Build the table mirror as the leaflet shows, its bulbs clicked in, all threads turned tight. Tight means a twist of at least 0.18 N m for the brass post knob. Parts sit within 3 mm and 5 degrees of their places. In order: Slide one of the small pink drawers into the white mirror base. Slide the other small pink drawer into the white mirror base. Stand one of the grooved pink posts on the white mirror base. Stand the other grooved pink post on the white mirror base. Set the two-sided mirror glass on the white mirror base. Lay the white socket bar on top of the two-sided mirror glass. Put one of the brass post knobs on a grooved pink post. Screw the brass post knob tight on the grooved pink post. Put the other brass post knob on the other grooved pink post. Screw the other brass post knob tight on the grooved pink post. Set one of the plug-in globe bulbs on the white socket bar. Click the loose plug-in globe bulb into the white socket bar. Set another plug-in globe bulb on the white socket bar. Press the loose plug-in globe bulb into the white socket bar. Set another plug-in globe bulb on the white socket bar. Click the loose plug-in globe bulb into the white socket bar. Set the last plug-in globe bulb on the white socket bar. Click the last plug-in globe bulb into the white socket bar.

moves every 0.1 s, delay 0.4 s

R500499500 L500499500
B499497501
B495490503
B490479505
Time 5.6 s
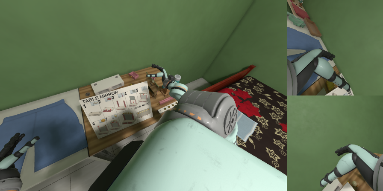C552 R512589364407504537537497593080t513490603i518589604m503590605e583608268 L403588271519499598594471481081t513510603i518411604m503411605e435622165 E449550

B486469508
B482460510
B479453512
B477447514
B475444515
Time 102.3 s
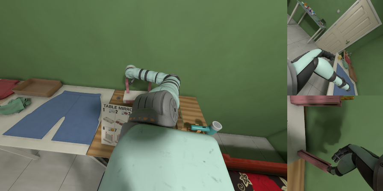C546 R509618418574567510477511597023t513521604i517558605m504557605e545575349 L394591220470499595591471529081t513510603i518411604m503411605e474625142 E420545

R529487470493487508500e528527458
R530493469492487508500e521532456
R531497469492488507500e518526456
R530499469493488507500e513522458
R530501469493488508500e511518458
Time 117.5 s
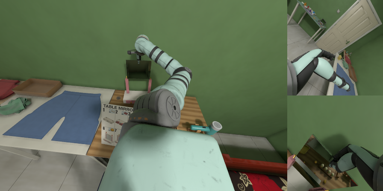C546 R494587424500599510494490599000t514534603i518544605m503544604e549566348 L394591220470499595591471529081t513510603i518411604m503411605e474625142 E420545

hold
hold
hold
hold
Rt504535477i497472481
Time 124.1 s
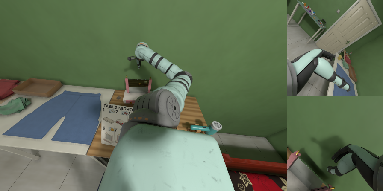C546 R494594423499599512496488599023t513521604i518557605m503557605e550571346 L394591220470499595591471529081t513510603i518411604m503411605e474625142 E420545

R500498499
hold
B500501496
B501503486
B501506472
B502510457
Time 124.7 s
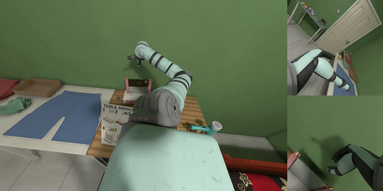C546 R494594423499599512496488599023t513521604i518557605m503557605e550570346 L394591220470499595591471529081t513510603i518411604m503411605e474625142 E420545

B503512445
B503514437
B503515432
B504516430
B504515432
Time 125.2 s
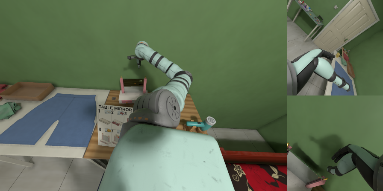C546 R494594422499599512496488599023t513521604i518557605m503557605e553570344 L394591220470499595591471529081t513510603i518411604m503411605e471625141 E420545

B503514437
B502512446
B502510457
B502506471
B501503485
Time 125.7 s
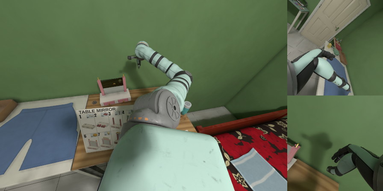C546 R494594423499599512496488599023t513521604i518557605m503557605e553570345 L394591220470499595591471529081t513510603i518411604m503411605e471625142 E420545

B500501491
B501501484
B503502470
B504503455
B505503444
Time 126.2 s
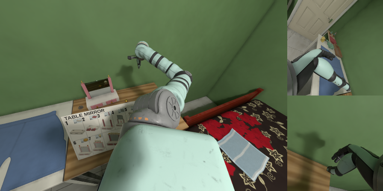C546 R494594423499599512496488599023t513521604i518557605m503557605e551570347 L394591220470499595591471529081t513510603i518411604m503411605e473625143 E420545

B506504436
B507505432
B507504430
B506504432
B506504438
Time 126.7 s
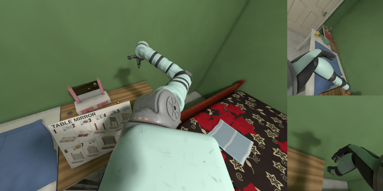C546 R494593423499599512496488599023t513521604i518557605m503557605e553570345 L394591220470499595591471529081t513510603i518411604m503411605e471625143 E420545

B505503448
B504502460
B502502474
B501501489
hold
